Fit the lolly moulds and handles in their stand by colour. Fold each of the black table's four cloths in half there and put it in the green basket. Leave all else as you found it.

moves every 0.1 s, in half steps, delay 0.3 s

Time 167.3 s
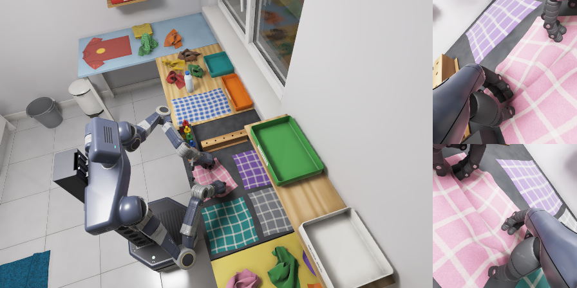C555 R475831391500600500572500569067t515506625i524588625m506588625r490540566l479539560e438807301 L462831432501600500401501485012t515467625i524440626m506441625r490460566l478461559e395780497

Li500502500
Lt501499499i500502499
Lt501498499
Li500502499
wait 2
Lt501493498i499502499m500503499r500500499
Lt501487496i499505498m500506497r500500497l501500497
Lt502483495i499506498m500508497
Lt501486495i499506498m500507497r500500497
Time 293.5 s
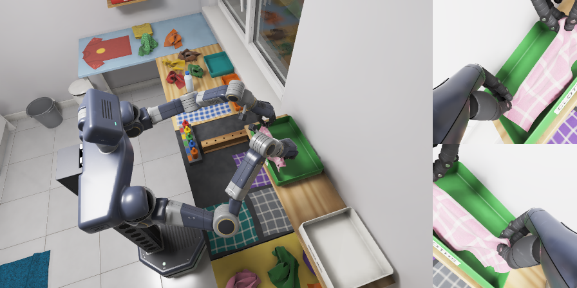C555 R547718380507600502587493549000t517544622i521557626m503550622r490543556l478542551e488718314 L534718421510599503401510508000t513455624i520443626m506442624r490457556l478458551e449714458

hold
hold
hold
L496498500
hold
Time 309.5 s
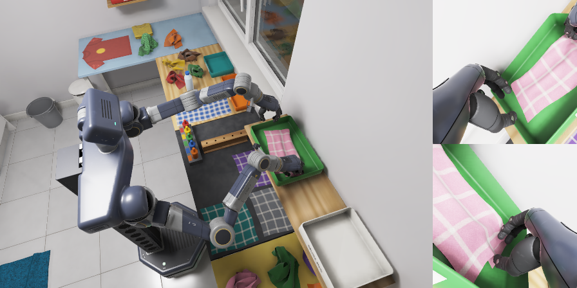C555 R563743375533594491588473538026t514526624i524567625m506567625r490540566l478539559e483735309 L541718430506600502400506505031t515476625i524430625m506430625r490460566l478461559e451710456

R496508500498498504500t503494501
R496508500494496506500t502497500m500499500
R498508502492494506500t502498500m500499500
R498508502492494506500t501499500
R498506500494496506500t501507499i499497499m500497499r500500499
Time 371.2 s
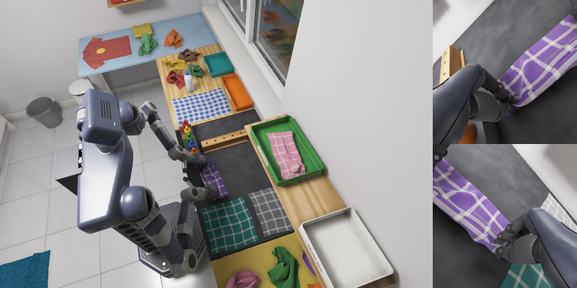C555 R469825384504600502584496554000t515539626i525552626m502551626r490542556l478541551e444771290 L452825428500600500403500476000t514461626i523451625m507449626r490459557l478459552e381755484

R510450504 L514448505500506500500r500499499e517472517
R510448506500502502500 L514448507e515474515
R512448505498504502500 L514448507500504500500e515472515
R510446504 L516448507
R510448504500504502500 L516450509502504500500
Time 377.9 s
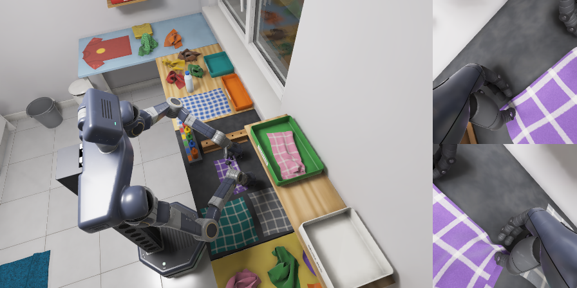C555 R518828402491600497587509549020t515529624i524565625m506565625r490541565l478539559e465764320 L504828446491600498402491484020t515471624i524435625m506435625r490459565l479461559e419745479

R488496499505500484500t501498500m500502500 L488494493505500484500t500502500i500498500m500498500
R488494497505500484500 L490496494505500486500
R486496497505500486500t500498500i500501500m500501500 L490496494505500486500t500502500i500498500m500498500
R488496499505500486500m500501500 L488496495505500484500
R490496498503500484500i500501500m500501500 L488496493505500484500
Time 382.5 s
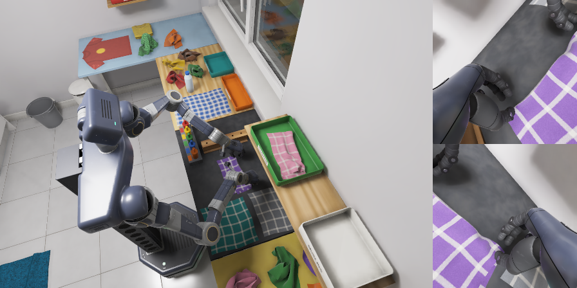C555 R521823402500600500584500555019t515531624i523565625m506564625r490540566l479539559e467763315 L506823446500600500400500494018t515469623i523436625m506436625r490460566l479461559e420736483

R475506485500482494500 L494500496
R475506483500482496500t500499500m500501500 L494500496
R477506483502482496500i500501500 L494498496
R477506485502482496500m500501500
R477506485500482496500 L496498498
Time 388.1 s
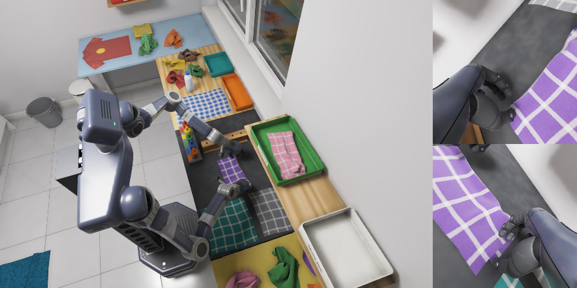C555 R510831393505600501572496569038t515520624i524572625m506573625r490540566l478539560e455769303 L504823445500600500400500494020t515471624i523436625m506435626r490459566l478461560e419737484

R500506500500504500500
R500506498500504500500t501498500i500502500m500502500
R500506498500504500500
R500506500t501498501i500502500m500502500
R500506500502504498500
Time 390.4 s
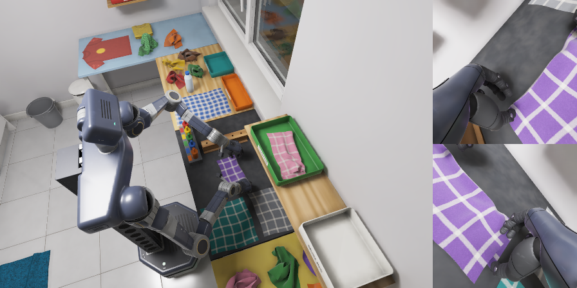C555 R512831393502600501578498562051t515513624i524579625m507579625r490540566l478539560e456770306 L504822445500600500400500494020t515471624i523436625m506435626r490459566l478461560e418737484

R500506500502504500500
R500506500t502497500i500504500m499505500
R500506500m499504501
R500506500500504500500i500502500
Rm500502501
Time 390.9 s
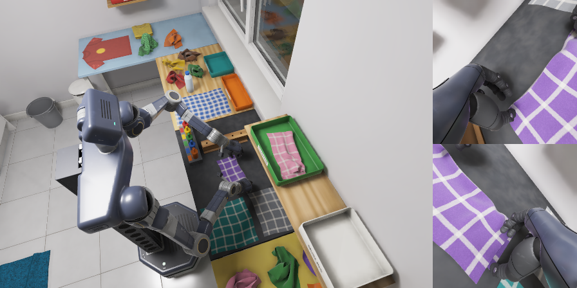C555 R512831393502600500579498561056t515511624i524582625m507582625r490540566l478539560e456770307 L504822445500600500400500494020t515471624i523436625m506435626r490459566l478461560e418737484

hold
hold
R500506500t503496501i500503500m500506501
R504506502500502500500t503494500i500504500m500508500
R504506504t503491500i500506500m500511500
R504506504500502502500m500509500
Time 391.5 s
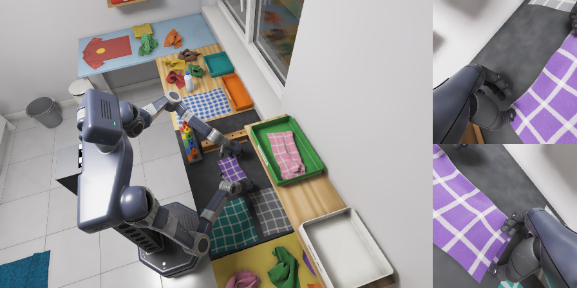C555 R513831394502600501580498559060t515509624i524584625m506584625r490540566l478539560e456770307 L504822445500600500400500494020t515471624i523436625m506435626r490459566l478461560e418737484

R502504502500504502500t503492500i500505500m500510500
R500500500t503493500
R500490500t501495500
R500480500t499500500i500499500m500502500
R498472500t498511501i500495500m500492500r500500499l501500499
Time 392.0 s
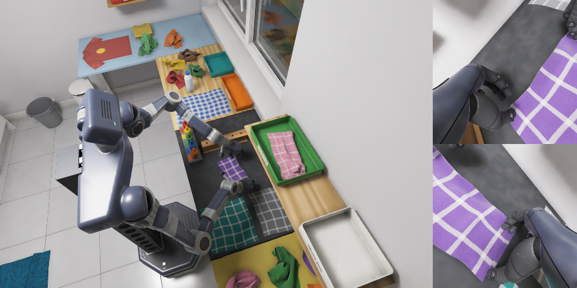C555 R514831395501600500581499558075t516500624i524591625m506592625r490540566l478539560e457770309 L504823445500600500400500494020t515471624i523436625m506435626r490459566l478461560e418737484

R498472498t498520501i499491501m500487500r500500497l501500497
R498482498t498501500i500499500m500499500r500500501l501500500
Rt499495499i500505500m500501500r500500501l500500501
hold
Rt500497499
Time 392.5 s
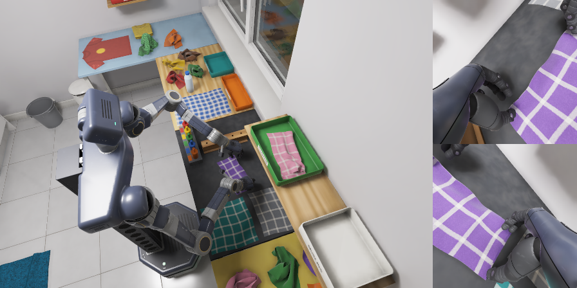C555 R514826395501600500582499558069t516506625i524588626m506591625r490540565l479539559e458769308 L504823445500600500400500494020t515471624i523436625m506435626r490459566l478461560e418737484

hold
R498498498
R506498504t500506500i500496500m500495500 L500500500500498500500
R519498515502498498500e525484515 L504502502500492498500
R529500525t500513500i500489500m500488500 L510504504500488496500
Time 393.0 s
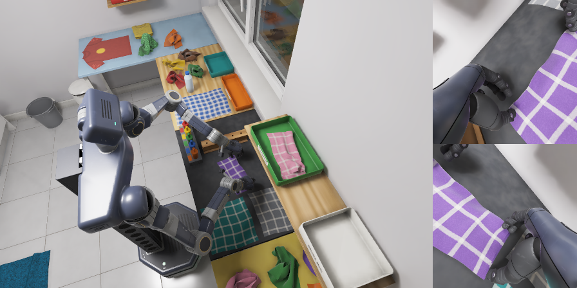C555 R514825395501600500582499558076t515501624i524593626m506592625r490540566l479539559e458769308 L504823445500600500400500494020t515471624i523436625m506435626r490459566l478461560e418737484

R535500528502496498500t500511500i500489500m500489500 L510508506502488496500
R538498532502496498500t500512500i500489500m500488500 L512506505502486496500
R540498532502498498500t500510500i500488500m500488500 L510506506500486496500
R535502528502498496500t500509500i500488500m500488500 L510508506500488496500
R527508523504498496500t500509500i500488500m500493500 L508514504502490498500e511512485
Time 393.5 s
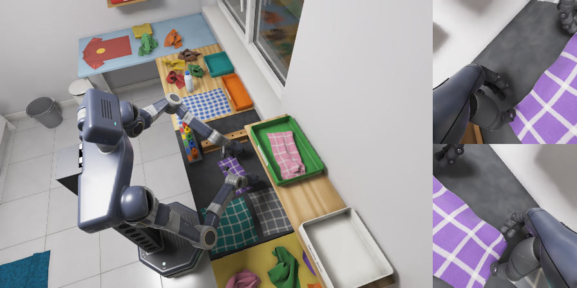C555 R522826400502600501580498560051t515514624i524581626m506580625r490540566l479539559e464765313 L507824447502600501401503486020t515471624i523436625m506435626r490459566l478461560e418740482

R517514513t500508500i500494500m500495500 L504518502502492498500e511510485
R508516504t500503500i500496500m500497500 L500518500e504512490
R500516500t500499500m500499500 L498518500
R496518498t500504499i500495499m500497499r500500499l500500499 L498518498
R498514498t500501500i500500499m500499500r500500501l501500500 L498516498
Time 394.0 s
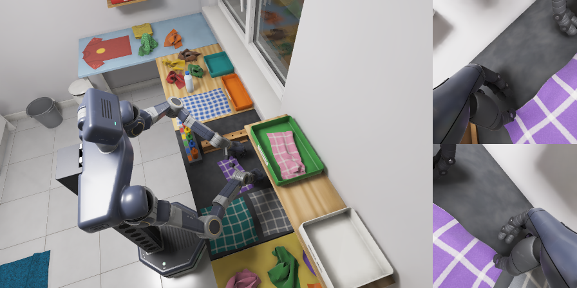C555 R530828407504600503579495561024t515527624i524566626m506567625r490540566l479539559e469761322 L509828448505600501403505476020t515471624i523436625m506435626r490459566l478461560e419744479

Rt500506499i500496499m500497499r500500499 L500506498
R500506498t500501500i500502500m500501500r500500501l500500501
Rm500501500
hold
Lt502501500
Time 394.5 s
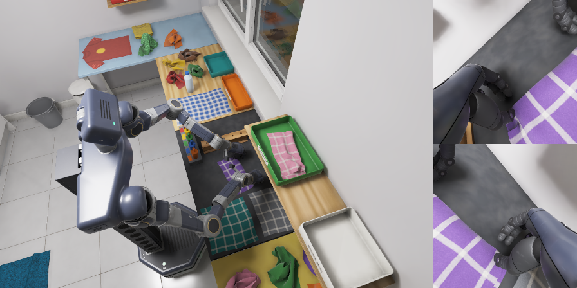C555 R529831407504600503579495561019t515528624i524562625m506564625r490540566l479539559e469761323 L509830448505600501403505476020t514471624i523436625m506435626r490459566l478461560e420747477

R498506496t500502500 L496504498
R492506494 L492504496
R488506493 L490504494t502501501
R488506491t501501501 L488504493
R486504493 L486504491t502504502
R486504493t501497501 L486504491
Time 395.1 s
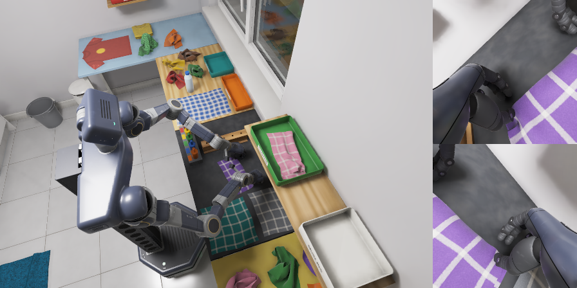C555 R529831407504600503579495561020t515529624i524564625m506565625r490540567l478539560e468762323 L509831448505600501403505476019t514470624i523436625m506435626r490459566l478461560e419747478

R486504491t501494501 L483502489t502508502
R486504491t501493501 L483504489t502510502
R486504493t500491502 L488504493t502510502
Rt500491502 Lt502511502
Lt502511502
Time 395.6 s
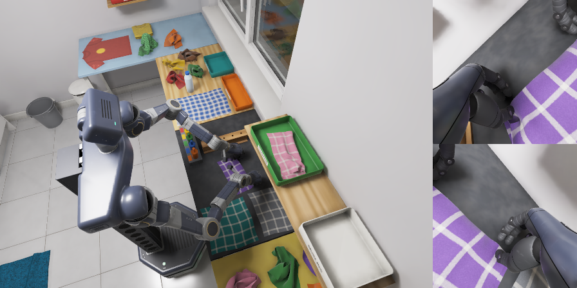C555 R527831406504600504579494561015t515534623i524564625m506565625r490540567l478539560e466764320 L506831447505600502403505476016t515466624i523436625m506435626r490459566l478461560e417748478

Rt500491502 Lt501511502
Lt501511502
R494506496t500491501 Lt501512502
R490506494498500502500t500491501 L494506496498500502500
R486506491496500504500e504496496 L494506496498500504500t500512501
R486506491
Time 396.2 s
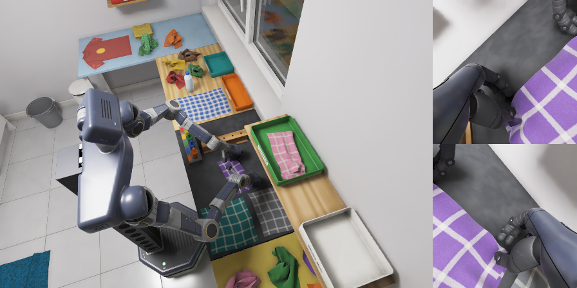C555 R526831405504600504579494561019t515531624i524564625m506565625r490540567l478539560e466764319 L505830446505600502403505476018t516469624i523436625m506435626r490459566l478461560e416749478

R488506493498500502500t500501500m500499500r500500499l501500499 L494506496500500504500t500512501
R488506493498500502500t501509498i500497499m500496499r500500497l501500498 L492506496500500504500m500501499
R490506494498500502500t500502500i500499500m500499500r500500499l501500500 L492504496498500504500t499501500i500501500m500502499r500500499l500500499
R494504496498500502500t501506498i499497499m500497499r500500499l500500499 Lt500493498i500504499m500505498r500500498l500500498
R496504498t500499500i500501500m500500501r500500501l500500501 L494504498500500502500t499501500i500499500m500500501r500501500l501500500
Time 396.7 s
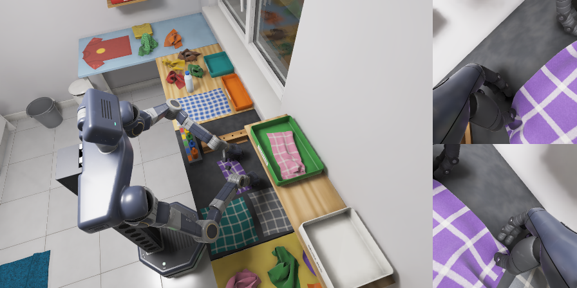C555 R523831404502600502579497561019t515530624i524564625m506565625r490540566l479539560e466764318 L505831446503600501403503476021t516472624i523436625m506435626r490459566l478461560e417748478

R496504498498500502500t501505499i500497499m500497499r500500499l500500499 L496504500500500502500t500496500i500502500m500502500r500500499l501500500
Rt502511497i499495499m500494498r500500497l500500497 L498502500500500502500t499501502i500500501m500500501r500500501
R498502498498500502500t502513496i499493498m500493497l501500497 Lt499500501i500502500
R498502498r500500497 L498504500500500502500t500501500m500501500
R498500498498500502500t501508498i500494499m500496499r500500497l501501498 L496504500t500495499i500504499m500504499r500500499l500500499
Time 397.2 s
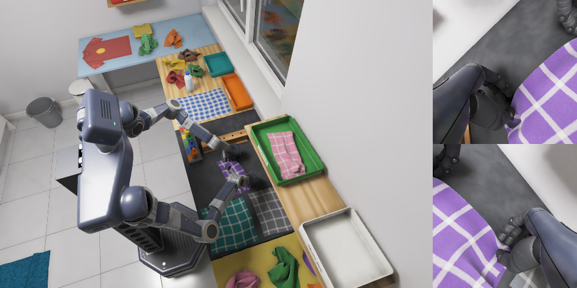C555 R522831403500600500579499561010t515536622i524562624m506561624r490540565l479539559e466764318 L504831445500600500403500476015t516468623i524437625m506438625r490460565l479461559e418747478

Rl500500498 L496504502500500502500t500499501i500501500m500501500r499500500l500500501
R496502498r500500497l500500498 Lt500496499i500501499m500502499r500500499l500500499
R496502498498498502500t501508497i499494498m499494498r500501497l500500498 L496504500500500502500t499499501i500500501m500500501r500500501l500500501e510492500
Ri499493498l500501498 Lt500497499i500501500m500502500e510492500
R498502496498500502500l500501498 L498504502500500502500t500493498i499503499m500503499r500500498l500500498
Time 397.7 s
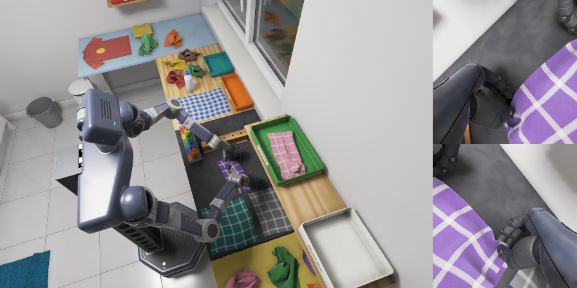C555 R522831403499600499579501561000t516544621i524559624m507557624r490540560l479540554e466763319 L504831445498600499403498476011t516466624i523440625m506441625r490460566l479461559e418746479

Rt500508497r500501498 Lt500499500i500501500m500501500r499500500l501500500
R496502496498500502500m500494498l500501499 L496504502t500495499i500502500m500502499r500500499l500500499
Rt500509497r499501499 L496502500500500502500t501489497i500504499m499504498r500499498l500499498
R496504496i499493498r499502499l500501499 L494504500t501485495i499508498m499507497r500500497l500500497
R496504494498500502500i499492498 Li499506498r500500497l501499497
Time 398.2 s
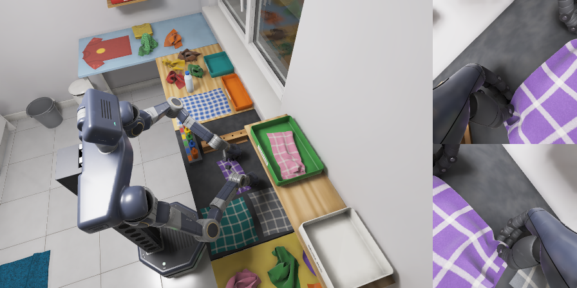C555 R522831403498600498579503561000t517544621i524559625m506556624r490541557l478541552e467763319 L504831445497600499403497476006t516464623i523442625m506443625r490460565l479461559e420745479

Rm500493497 Lt501491496i499506498m500504498r500500497l501499498
Rt500510496 L494502498500500502500m500504499l501499498
Lr500500497l500500498
Ri498491497 Lt500495498r500499497l500500498
R494504496 Li499506498l500500498
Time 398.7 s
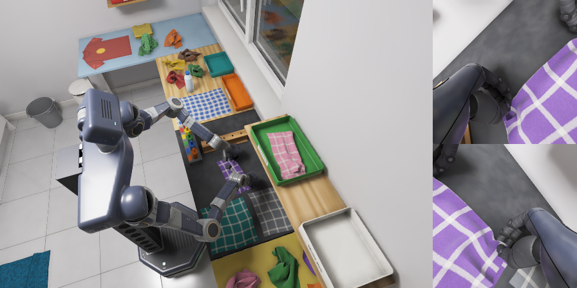C555 R522831403496600498579504561000t517544622i524559625m506556624r490543556l478542551e467763319 L503831445496600499403496476000t516452620i523445624m506448622r490459561l479460555e420745479

Lt500494498r500499498l500499498
Lr500499498
hold
L496502498t500494498i498507498m500504499l500499499
Lm500503499r499499499
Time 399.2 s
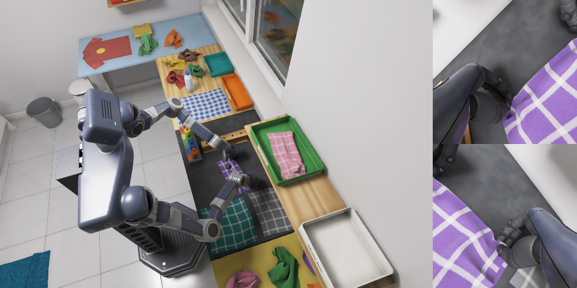C555 R522831403496600498579504561000t517544622i524558625m507556624r490543556l478542551e467763319 L503831445496600499403495476000t517452620i524446624m506449623r490459558l478459552e420745479

Lt501494498m500503499
R496496494 L494496498t501493497i499507497m500503498
R494488494 L492488498
R494482496 L494480498i499508497
R494476496502502498500m499493497 L494476498502502498500
R492472496504504496500 L492474496502504496500
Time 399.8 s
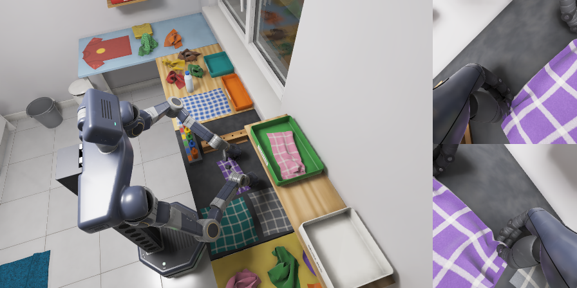C555 R521831402496600497579505561000t517543622i524558625m507556624r490543556l478542551e467763318 L503831445495600499403495476000t516452621i523446625m506450623r490457556l478458551e419744479

R488472497504504496500 L492472496502504496500
R486474495502504496500 L492472496502504496500
R486478495502502498500e497500488 L492476496500504494500t498509504i499501500m500497503r500502507l501503506
R492486496502502498500e502496492 L494486498500502496500t498507504i499504500m500499503r500503510l501503509
Re502496500 Lt498506504
